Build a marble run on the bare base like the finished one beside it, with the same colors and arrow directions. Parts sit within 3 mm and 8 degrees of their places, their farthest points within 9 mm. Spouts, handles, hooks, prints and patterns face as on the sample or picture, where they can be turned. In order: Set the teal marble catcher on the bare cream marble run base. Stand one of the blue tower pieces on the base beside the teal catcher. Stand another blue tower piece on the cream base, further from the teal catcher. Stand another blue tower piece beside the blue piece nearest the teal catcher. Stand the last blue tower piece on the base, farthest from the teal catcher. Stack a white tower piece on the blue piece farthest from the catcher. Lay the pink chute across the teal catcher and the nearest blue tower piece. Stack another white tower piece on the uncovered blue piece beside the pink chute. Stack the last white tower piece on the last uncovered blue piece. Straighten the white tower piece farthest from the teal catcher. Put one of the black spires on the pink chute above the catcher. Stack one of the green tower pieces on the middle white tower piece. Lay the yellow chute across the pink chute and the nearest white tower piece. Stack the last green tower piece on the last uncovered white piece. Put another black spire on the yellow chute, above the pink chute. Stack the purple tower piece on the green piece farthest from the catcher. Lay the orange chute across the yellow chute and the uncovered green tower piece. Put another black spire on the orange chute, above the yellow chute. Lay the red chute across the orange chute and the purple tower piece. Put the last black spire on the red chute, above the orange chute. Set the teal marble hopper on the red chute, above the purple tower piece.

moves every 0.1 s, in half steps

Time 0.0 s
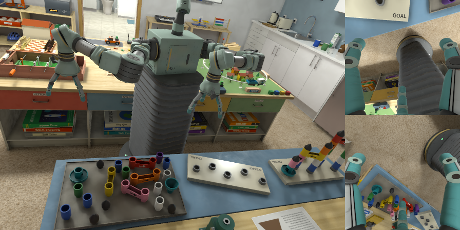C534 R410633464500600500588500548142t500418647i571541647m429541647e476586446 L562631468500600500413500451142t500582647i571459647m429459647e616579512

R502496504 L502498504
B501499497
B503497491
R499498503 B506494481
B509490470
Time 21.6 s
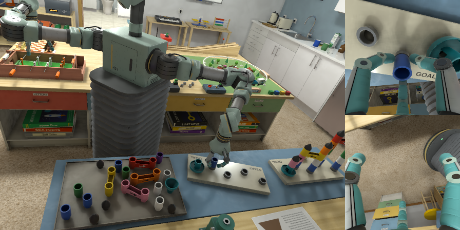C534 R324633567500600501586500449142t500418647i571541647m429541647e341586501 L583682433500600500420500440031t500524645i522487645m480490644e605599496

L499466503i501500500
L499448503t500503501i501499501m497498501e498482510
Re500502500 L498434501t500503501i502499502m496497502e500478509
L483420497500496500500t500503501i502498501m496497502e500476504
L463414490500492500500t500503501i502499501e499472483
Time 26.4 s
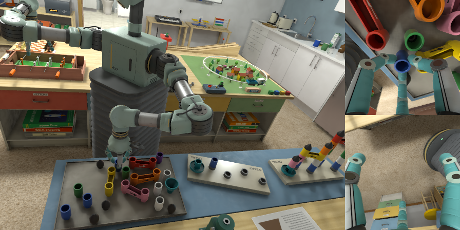C534 R324633567500600501586500449142t500418647i571541647m429541647e341586501 L476678413500600500525500403025t500520646i518490646m482489646e545605407

L538396501
L578408498m525515484
L616436499
L647466501
L657482503
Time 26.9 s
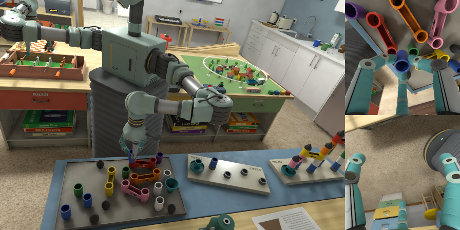C534 R324633567500600501586500449142t500418647i571541647m429541647e341586501 L493662413500600499525499403025t500520646i518490646m482489646e563596416

L660490506
L658492507
L659492508
L657490509
L658490511e583518643
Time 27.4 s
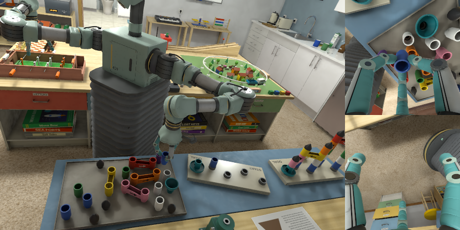C534 R324633567500600501586500449142t500418647i571541647m429541647e341586501 L526660414499600500525500403025t500520646i518490646m482489646e590598444

L657490514e568518638
L657492518e556514637
L656494521e541506626
L657496523e530498618
L657496524e522492608
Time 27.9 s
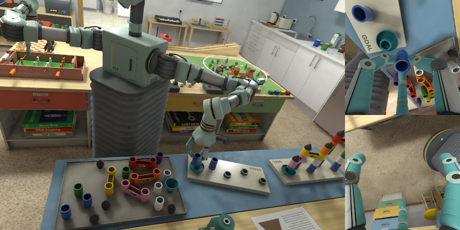C534 R324633567500600501586500449142t500418647i571541647m429541647e341586501 L560659417499600500525500403025t500520646i518490646m482489646e603600473

L656498527e515486598
L655498530499500498500e509484584
L653508530e505488575
L652518533e502492558
L647530536e500500548
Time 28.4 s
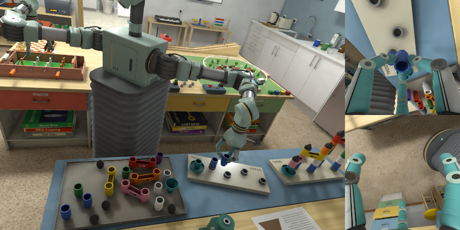C534 R324633567500600501586500449142t500418647i571541647m429541647e341586501 L593660423499600500525500403025t500520646i518490646m482489646e605598492

L641536536e499504538
L625536534e499508527
L607532529e499508513
L580524523e500508504
L558516518
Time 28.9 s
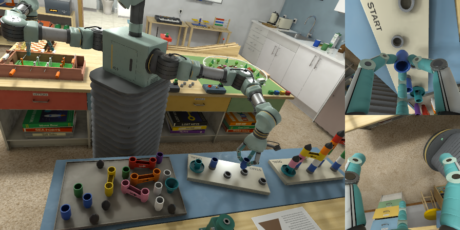C534 R324633567500600501586500449142t500418647i571541647m429541647e341587501 L618668429499600500525500403025t500520646i518490646m482489646e605599498

L533508511
hold
hold
hold
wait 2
L497496503
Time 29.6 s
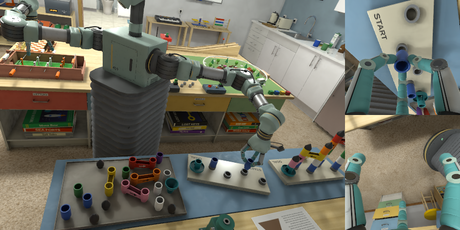C534 R324633567500600501586500449142t500418647i571541647m429541647e341587501 L623669431500600499525500403025t500520646i518490646m482489646e605599498

hold
hold
hold
L501508502
L501518502
L503522501
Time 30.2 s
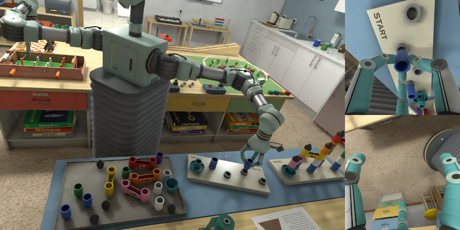C534 R324633567500600501586500449142t500418647i571541647m429541647e341587501 L622670431500600500525500403025t500520646i518490646m482489646e605600498

L501518502
L501516502
L499516503i475514484m526514484
L501522502
L501530502
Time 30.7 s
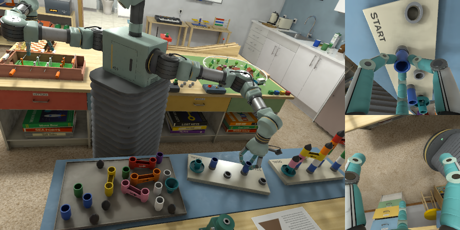C534 R324633567500600501586500449142t500418647i571541647m429541647e341587501 L623674431500600499525499403025t500520646i518489646m482489646e604602497

L501540502
L501546502e499530492
L502542504
hold
Li475514486m524515485
